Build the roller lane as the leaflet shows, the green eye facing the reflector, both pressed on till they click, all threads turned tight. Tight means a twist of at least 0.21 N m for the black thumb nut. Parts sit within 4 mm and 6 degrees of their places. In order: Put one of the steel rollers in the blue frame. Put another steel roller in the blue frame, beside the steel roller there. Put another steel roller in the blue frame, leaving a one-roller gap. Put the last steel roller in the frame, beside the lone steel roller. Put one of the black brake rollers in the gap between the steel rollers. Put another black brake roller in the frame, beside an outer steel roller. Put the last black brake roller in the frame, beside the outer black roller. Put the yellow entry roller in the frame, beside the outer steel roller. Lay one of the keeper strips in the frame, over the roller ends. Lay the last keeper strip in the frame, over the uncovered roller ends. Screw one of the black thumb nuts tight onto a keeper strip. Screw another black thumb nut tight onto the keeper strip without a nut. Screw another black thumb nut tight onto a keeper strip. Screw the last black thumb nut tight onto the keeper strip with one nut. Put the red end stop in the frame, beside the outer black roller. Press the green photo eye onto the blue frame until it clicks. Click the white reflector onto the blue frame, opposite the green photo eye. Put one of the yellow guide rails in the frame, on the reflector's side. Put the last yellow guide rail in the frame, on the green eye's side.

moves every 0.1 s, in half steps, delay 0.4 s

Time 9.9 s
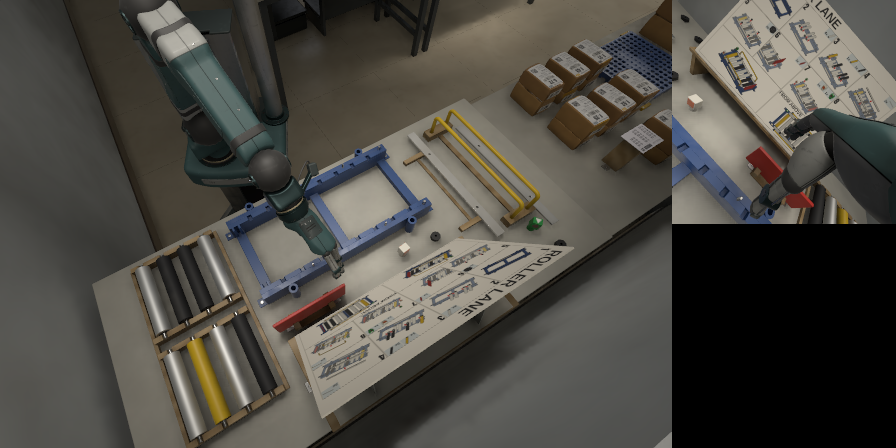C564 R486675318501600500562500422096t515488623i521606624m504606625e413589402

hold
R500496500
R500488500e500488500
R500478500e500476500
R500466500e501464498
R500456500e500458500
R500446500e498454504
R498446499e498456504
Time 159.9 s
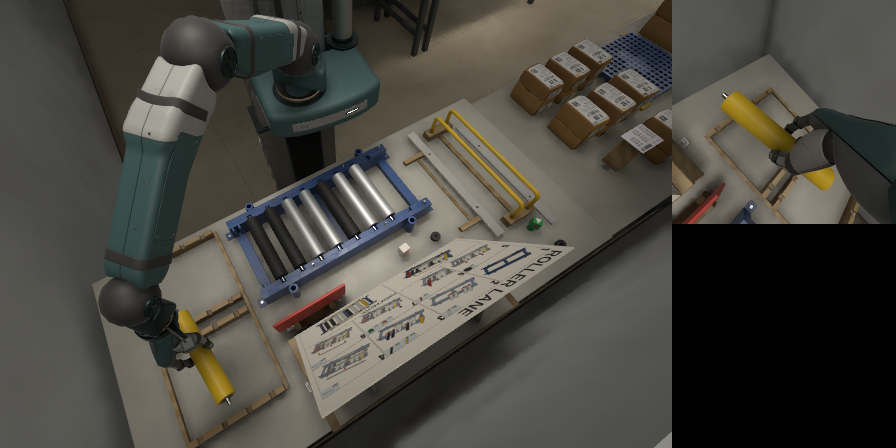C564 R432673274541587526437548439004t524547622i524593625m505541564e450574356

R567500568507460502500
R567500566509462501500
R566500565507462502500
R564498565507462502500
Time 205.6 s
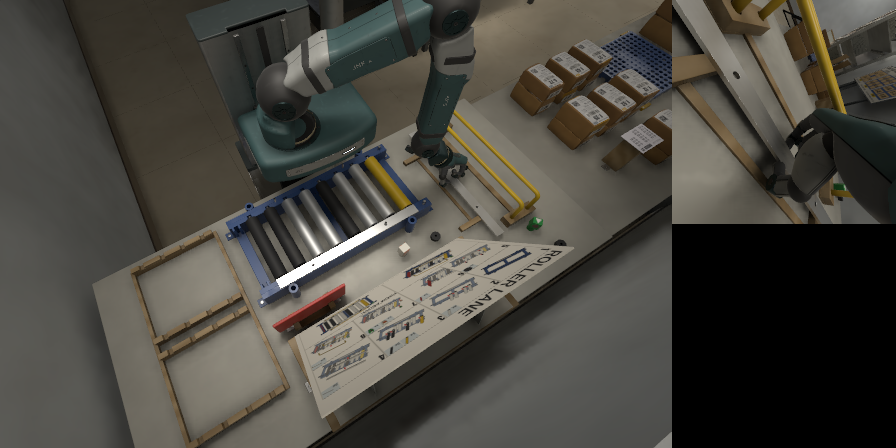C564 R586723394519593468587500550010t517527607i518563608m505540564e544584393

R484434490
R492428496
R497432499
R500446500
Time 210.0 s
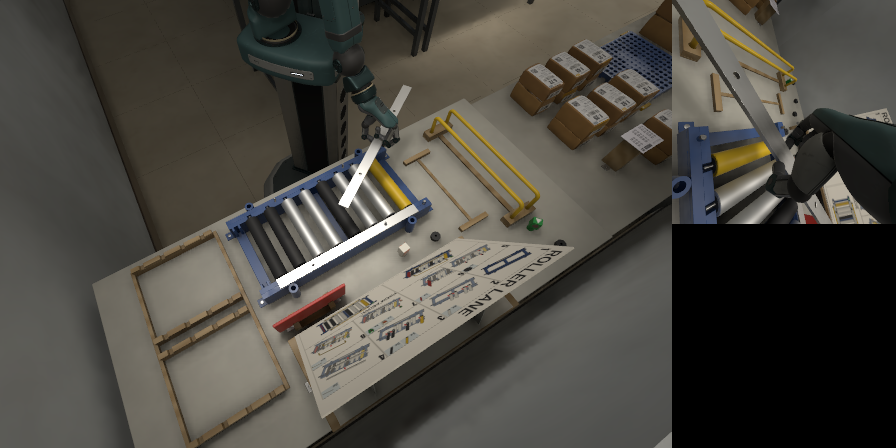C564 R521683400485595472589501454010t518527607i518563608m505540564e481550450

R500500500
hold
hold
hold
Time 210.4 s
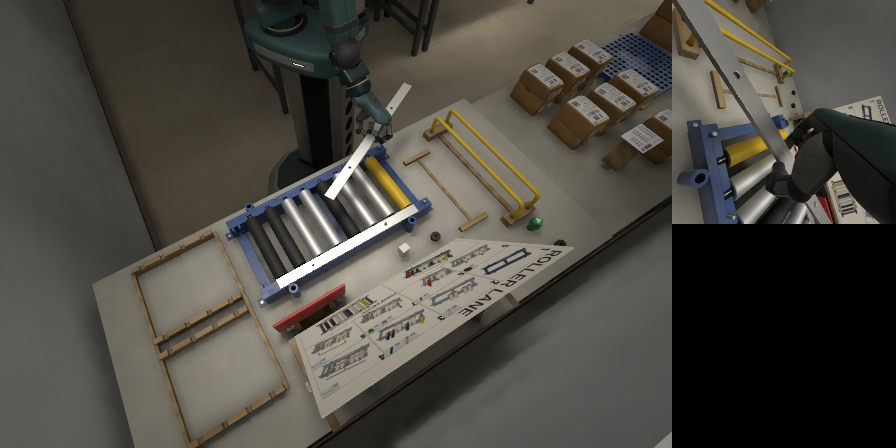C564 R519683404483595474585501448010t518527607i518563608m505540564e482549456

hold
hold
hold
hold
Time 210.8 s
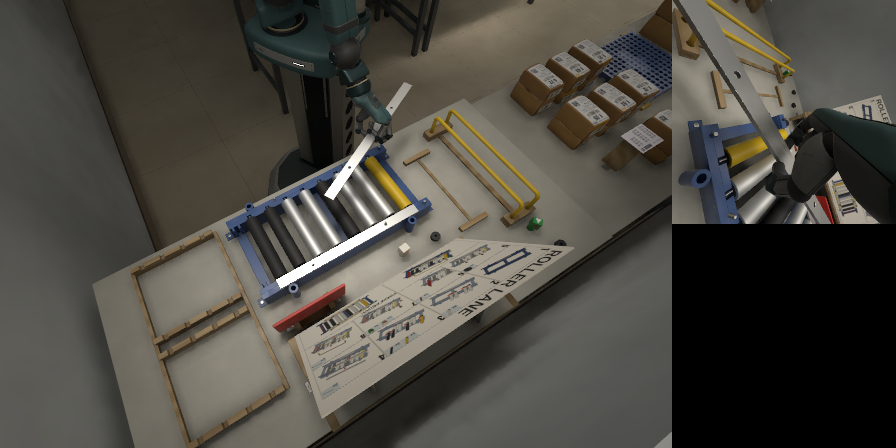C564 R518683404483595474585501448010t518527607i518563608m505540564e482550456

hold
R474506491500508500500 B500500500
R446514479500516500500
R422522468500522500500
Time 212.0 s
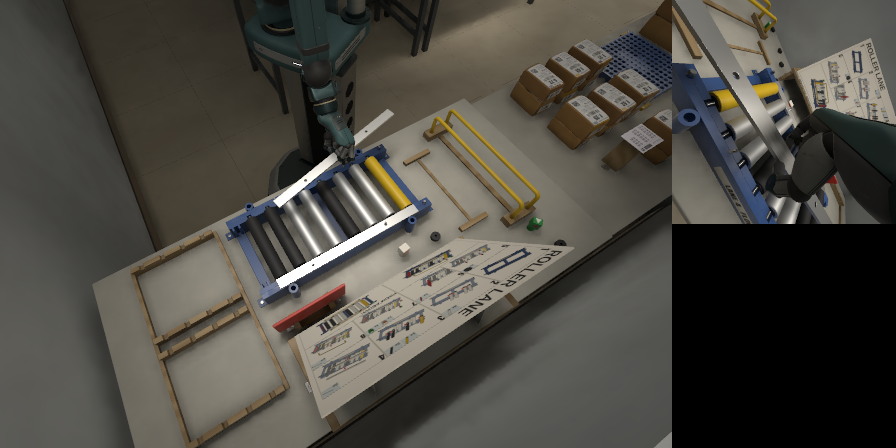C564 R489692392476595481565501424010t518527607i518563608m505540564e473555442

R477524492
R492512498
hold
R498500501
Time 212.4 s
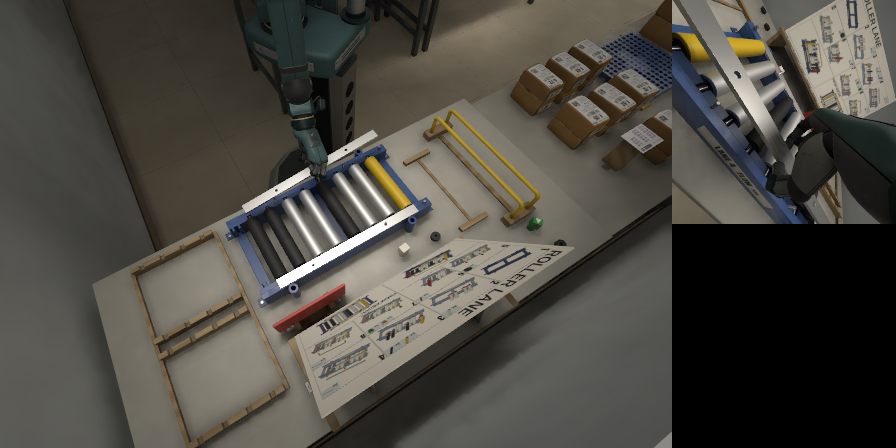C564 R474698386473595485553501415010t518527607i518563608m505540564e467560434

hold
hold
R500512500
R500526500498500499500
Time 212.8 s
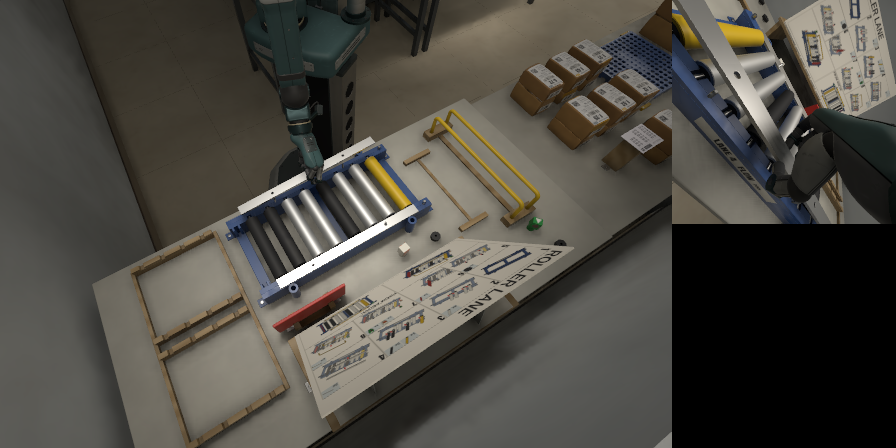C564 R473700386473595484552501415010t518527607i518563608m505540564e466562432

R500530500
R500524500
R499520502
R499518502
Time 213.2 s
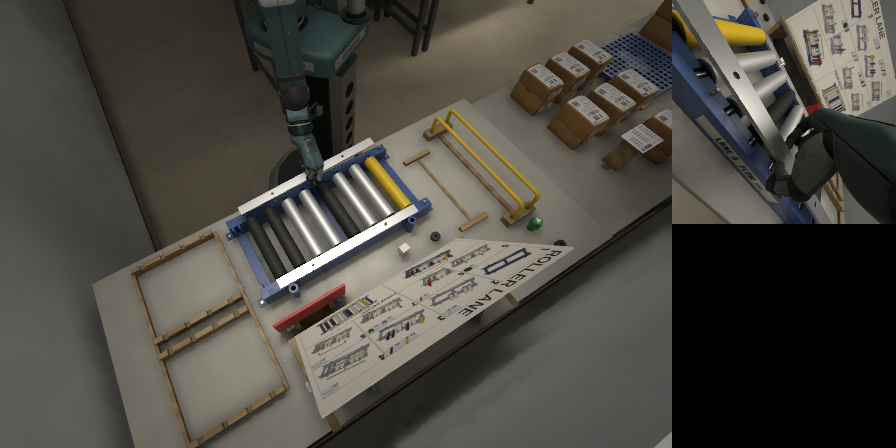C564 R473703386473595484552501415010t518527607i518563608m505540564e467564429

R500516500
R500512500
R500506500
R500502500
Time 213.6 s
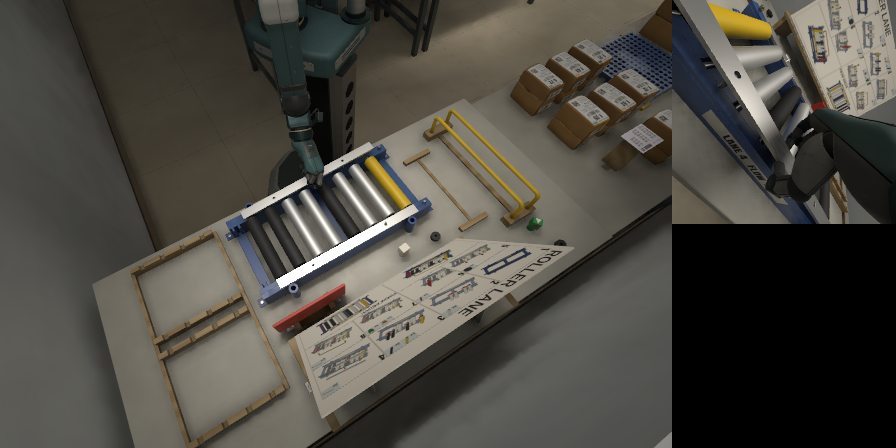C564 R472708386473595484552500415010t518527607i518563608m505540564e467569425

R500500500
hold
hold
R500506500
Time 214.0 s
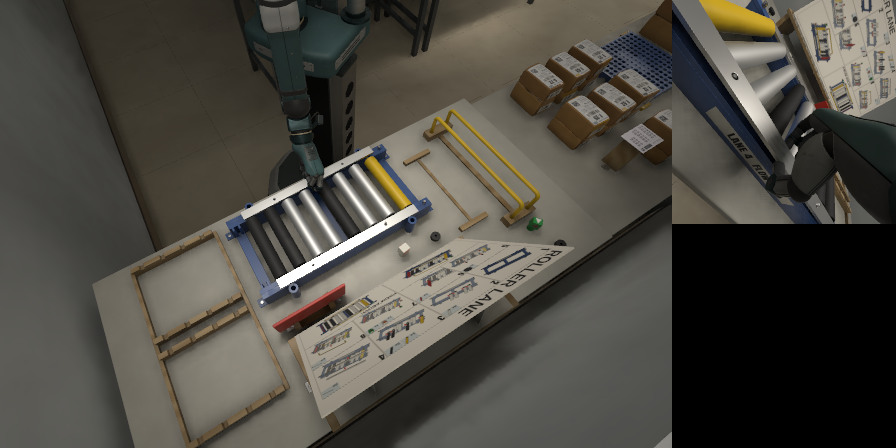C564 R472710386473595484552500415010t518527607i518563608m505540564e467571424

R500514500
R500512500
Ri502492497
R500508500t500506497
Ri501492497
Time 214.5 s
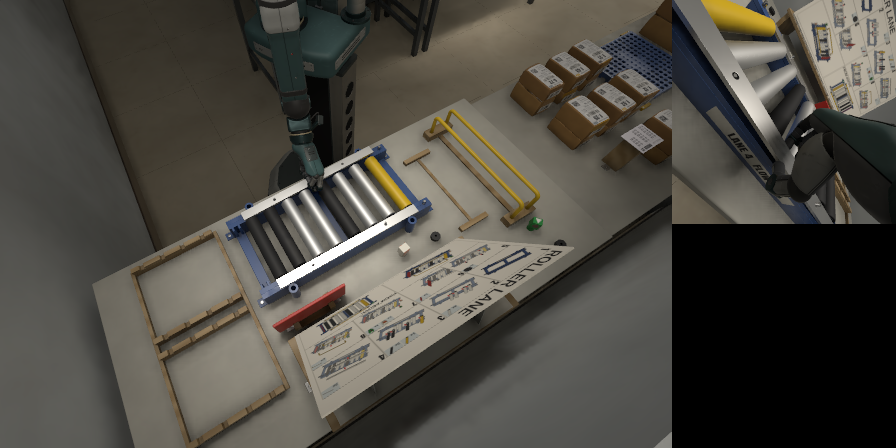C564 R472711386473595484552500415009t518527607i518563608m505540564e468572423

R500510500t500504498i501494498
Rt500502499i500498499
Rt500499500i500501501
Rt499497500i500503501
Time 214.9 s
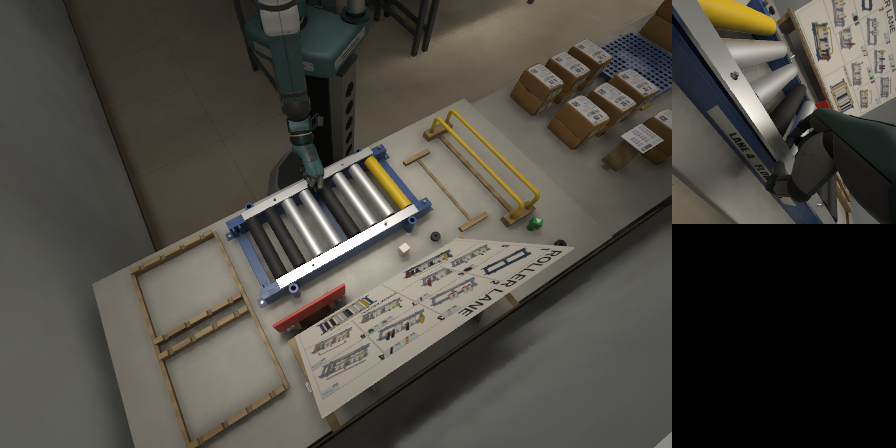C564 R472711386473595483552500415010t518527607i518563607m505540564e468572423

Rt498495499i499505502
Rt498492499i499512502m501501505
Rt498493499i498514503
Rt500498499i499507501m501501506
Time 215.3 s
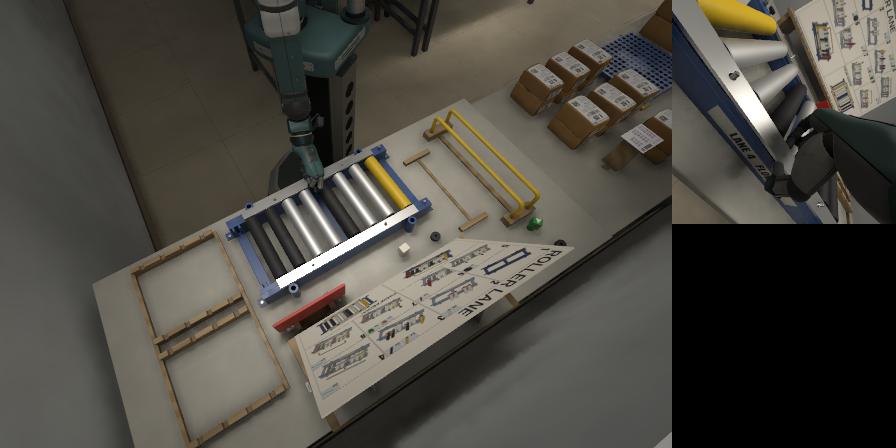C564 R473711385473595483552500415013t518524608i518564605m505540564e468572423

Rt500501499i499501500m500502505
Ri500498500m500502504
Rt500501500m500502503
Rt500501500
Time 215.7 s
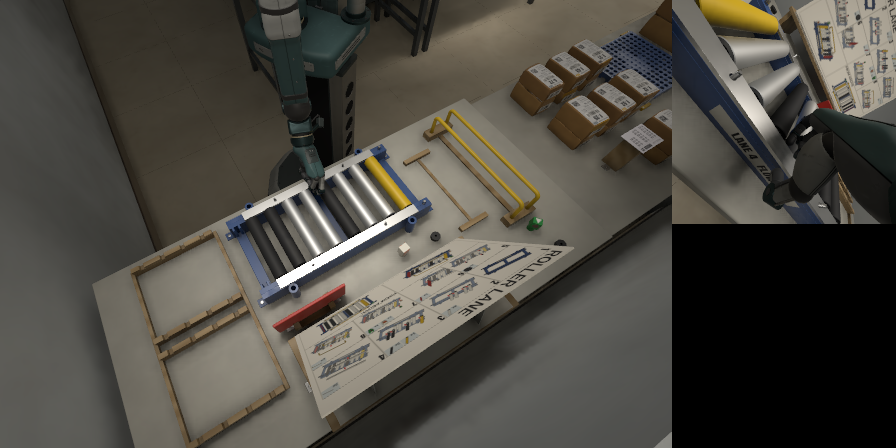C564 R473712386473595484552500415026t516517607i516576608m506541569e468573422

hold
R500496500
R500480500
R500464500
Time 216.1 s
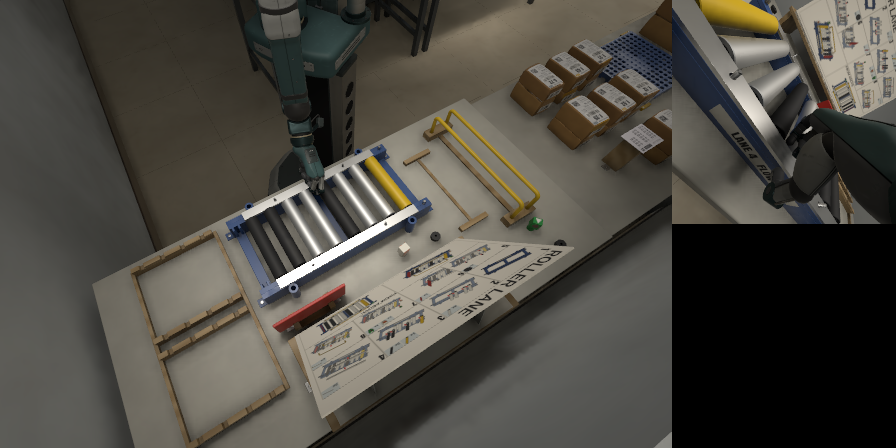C564 R473712386473595484552500415025t516519606i516574608m506544574e468573422

R500448500
R499446502
R499464502
R498486499
hold
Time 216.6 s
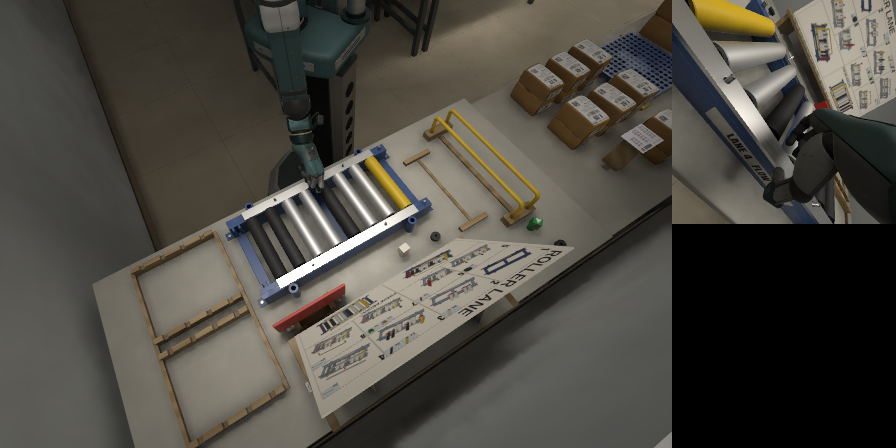C564 R473707386473595484552500415024t516520606i516574608m506544574e467567427

hold
hold
B498500495
R500500500 B493500486
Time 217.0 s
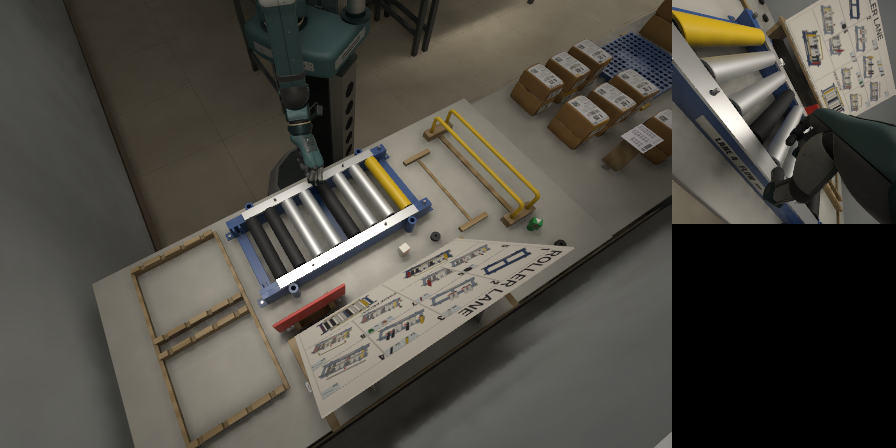C564 R472701386473595484552500415024t516520606i516574608m506544574e466563431

B488500474
B484501464
B480501454
R498500500 B475501446
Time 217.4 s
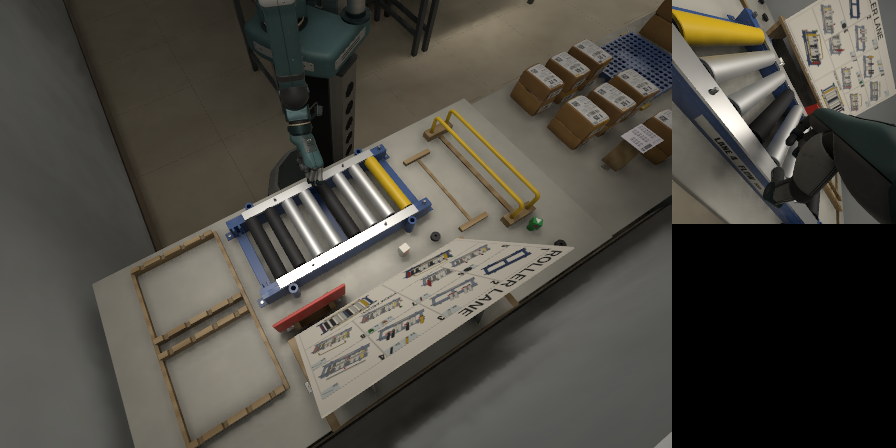C564 R472701386473595484551500414024t516520606i516574608m506544574e466563432

R498500502 B471501439
B469502431
B467502424
B465503421
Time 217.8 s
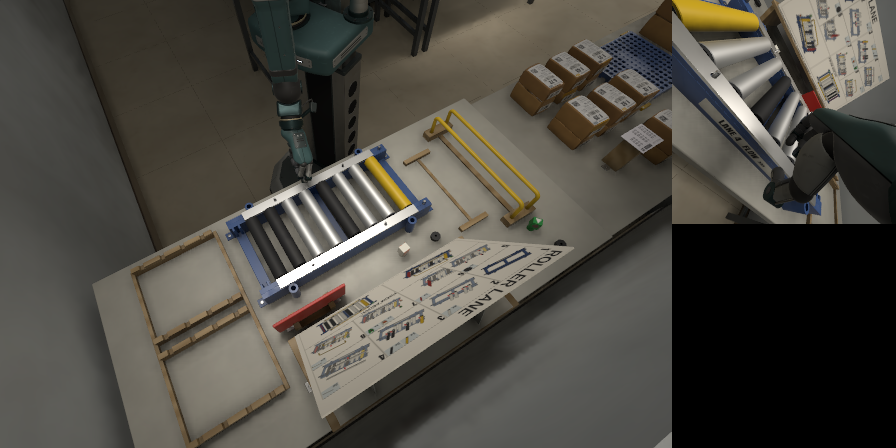C564 R462701392471595487541500409024t516520606i516574608m506544574e461563439

B463503419
R500498500500500500500 B463503418
B463503419
R498500500 B464503419
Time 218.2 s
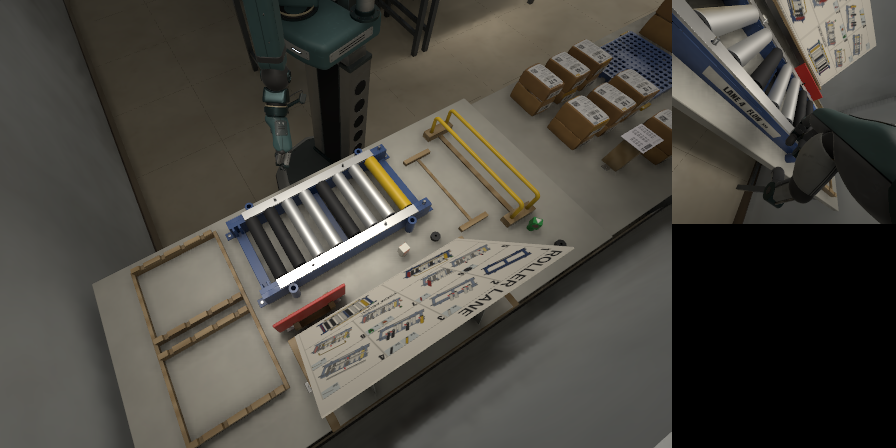C564 R447701406469595493522500402024t516520606i516574608m506544574e456563453

B465503422
B468502428
B470502435
B473502441
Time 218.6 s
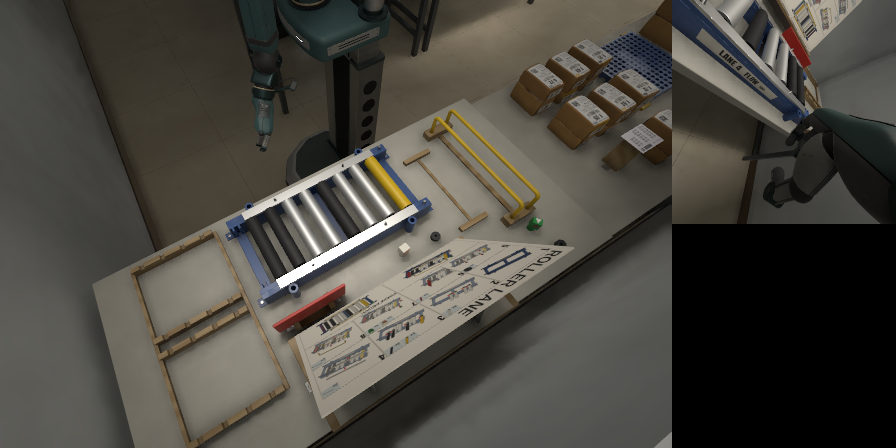C564 R434701425468595501498500400024t516520606i516574608m506544574e454563469

B477502448
R500500500 B482501458
B486501468
B490501478
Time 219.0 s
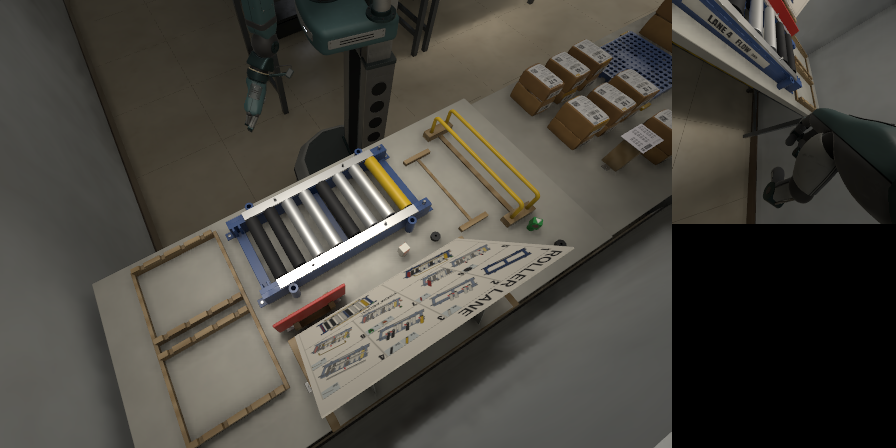C564 R427701444469595508477500403024t516520606i516574608m506544574e455563482

R500500500 B495501488
R500500497 B498501500
B498501511
R500500500 B495501523
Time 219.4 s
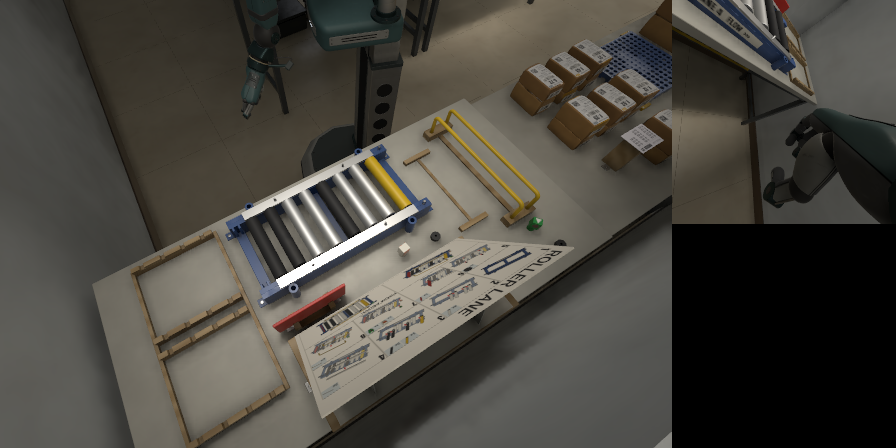C564 R424701455470595511466500406024t516520606i516574608m506544574e456563489

R503498500 B492500536
B490500548
R502500499 B488500559
B485500566
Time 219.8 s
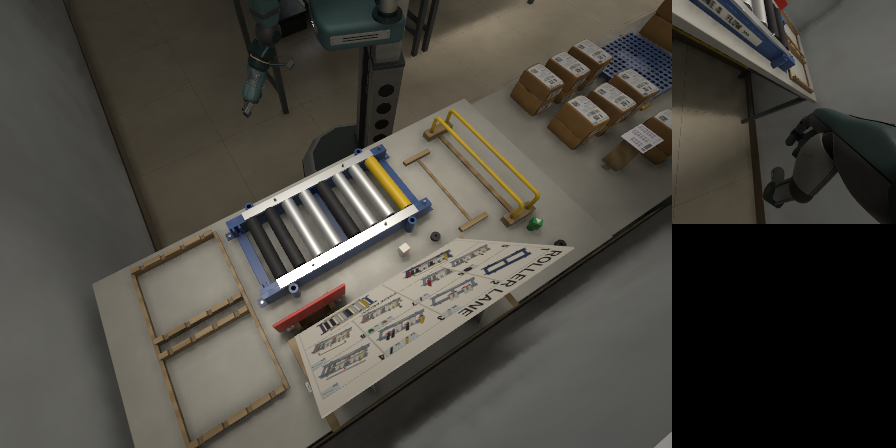C564 R426701454470595511467500406024t516520606i516574608m506544574e459563487

B483500574
R503498501 B482499581
B482499587
R502500499 B482499588
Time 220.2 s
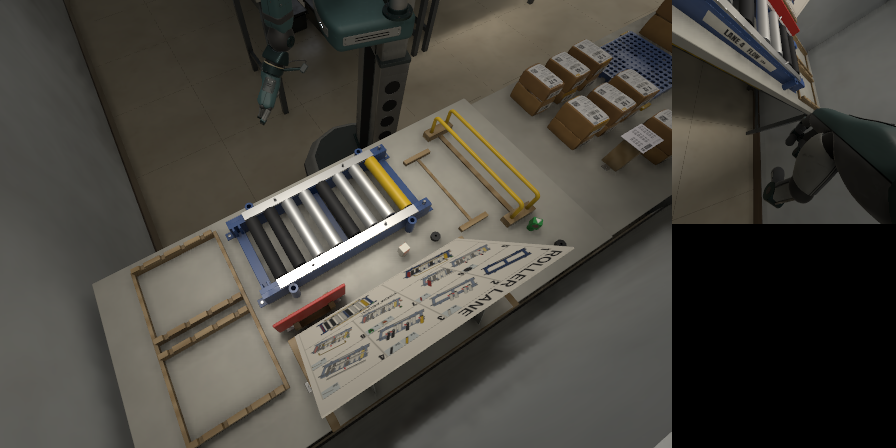C564 R443701444469595506481500402024t516520606i516574608m506544574e471563481

B482499587
R500500500500500500500 B481499585
B482499582
B483499577
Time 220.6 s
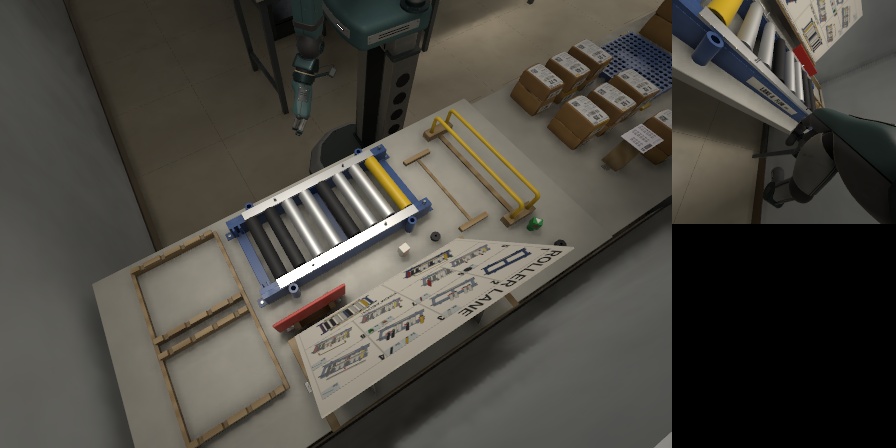C564 R472701433468595499503500400024t516520606i516574608m506544574e492563475

B485499569
B487499559
B490499549
R498500500 B492500537
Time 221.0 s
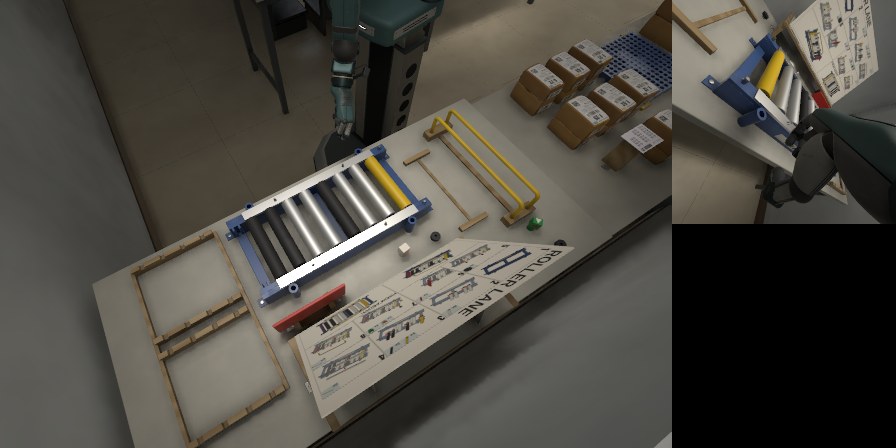C564 R503701428469595492525500403024t516520606i516574608m506544574e512563473

B495500523
R498500500 B497500510
R498500500
hold
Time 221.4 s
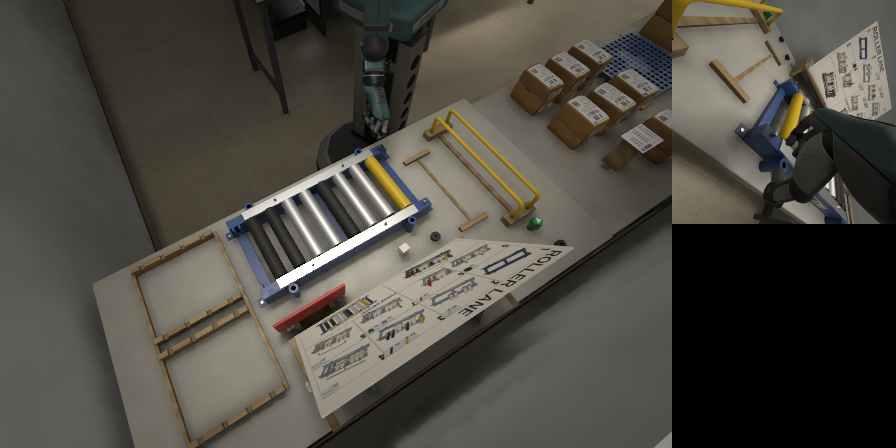C564 R525701429471595488540500409024t516520606i516574608m506544574e525563475

hold
hold
hold
B500500500
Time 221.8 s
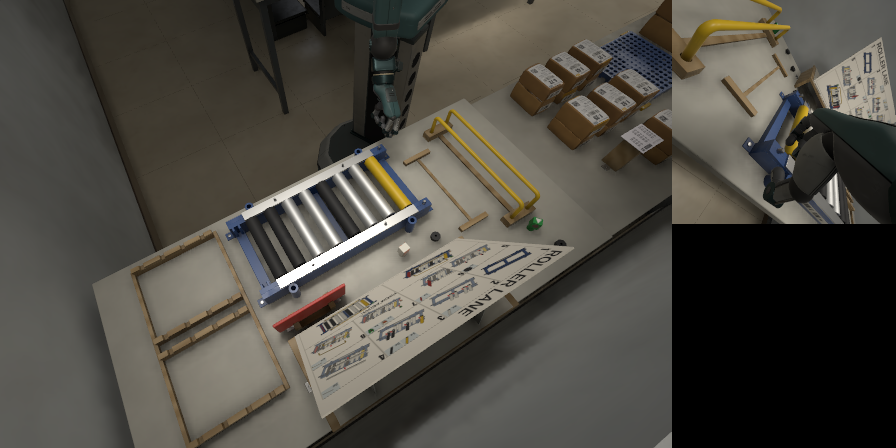C564 R528701429471595487543500410024t516520606i516574608m506544574e527563475

Rt501499503i500502504m500500503
Rt502493512i501511513m499503518
Rt501482516i503522516m498522540
Rt499473513i504526510m499544544
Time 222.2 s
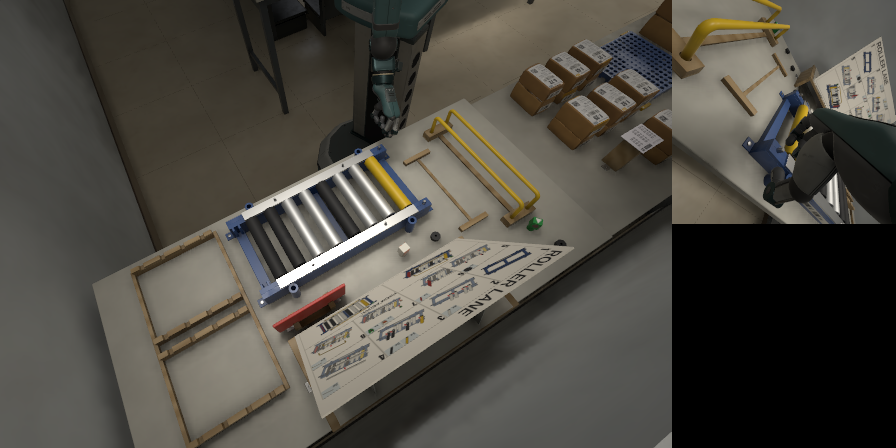C564 R528701429471595487543500410024t516520606i516574608m506544574e527563475

Rt498478505i505515503m501553530
Rt498487500i505507500m502539510
Rt499494499i504503500m502522501
hold
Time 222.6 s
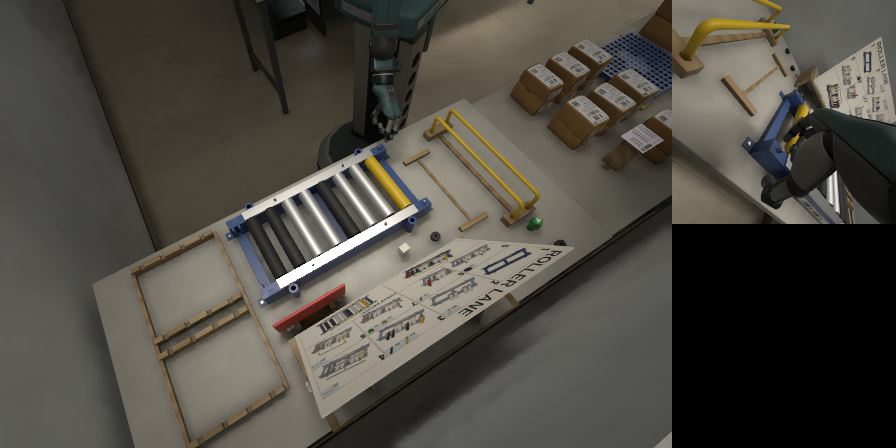C564 R528701429471595487543500410065t517501623i519598625m504564615e527563475

hold
hold
hold
hold
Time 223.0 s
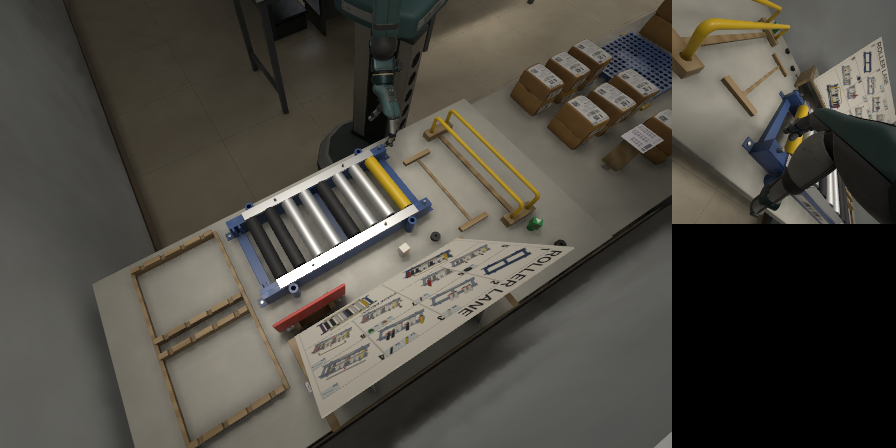C564 R528701429471595487543500410096t515488623i524605625m507605626e527563475

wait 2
R510492477500502498500t500513502i500492501m500492500
R521484449499502494500t500517502i500488501m500488500
R534484418498504489500t500514501m500489500
R543492398498506488500t500510500i500496498m500489500
R550498385498508486500t499510500i500495499m500488500
R552500379498510486500t499511500i500491500m500488500
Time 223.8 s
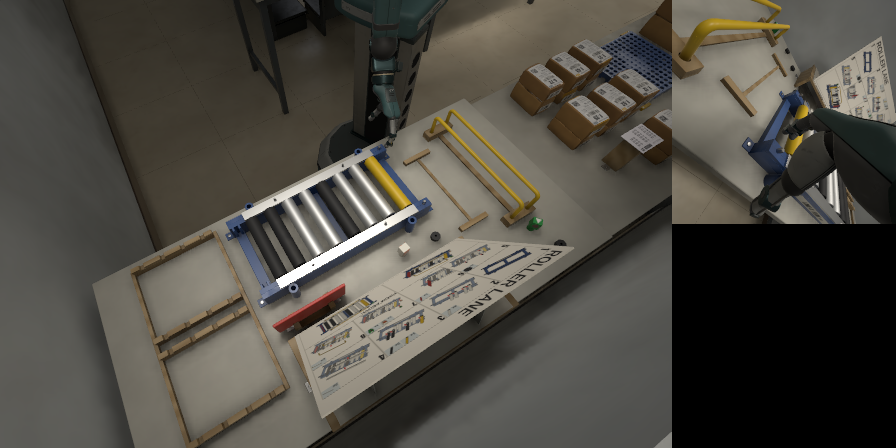C564 R529700426472595487542500409090t516495624i524598627m507601626e528562476

R552498379498510486500t500509500i500489500m500488500
R552498379498510486500t500502500i500490500m500495500
R552498381499510484500t500501500i500496500m500496500
R552500381499512484500t500500499m500498499
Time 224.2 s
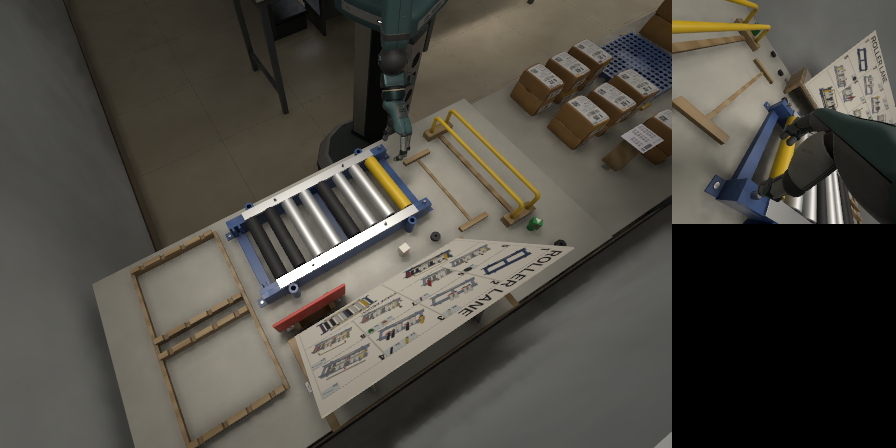C564 R539698405480597487538496407062t515510625i524588626m507586626e531568471

R552500381497512483500t501508498i500497499m500494498
R552502381496512485500t500503499m500498499
R550510385498510486500t501510499i499493499m500495499
R546522396498510488500t500498501i500501500m500503501
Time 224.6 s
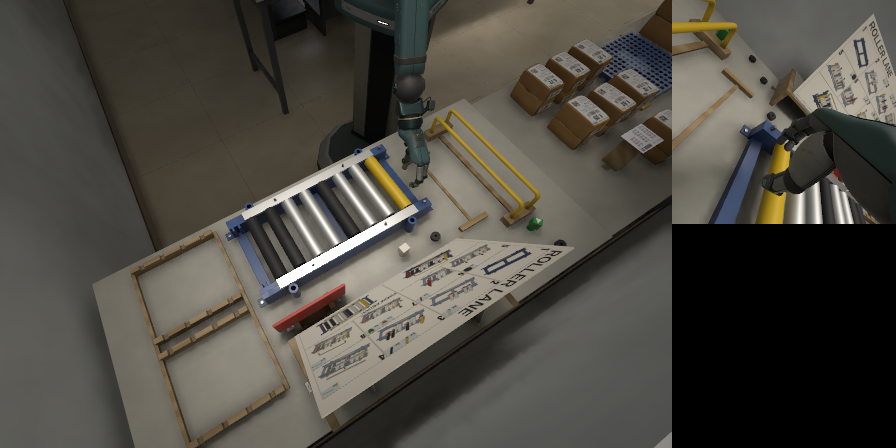C564 R549698380490599489530492405048t515515625i524578626m507577626e535579463

R530544432498508489500m500503501
R513558470
R503552492i500501500
R500534498
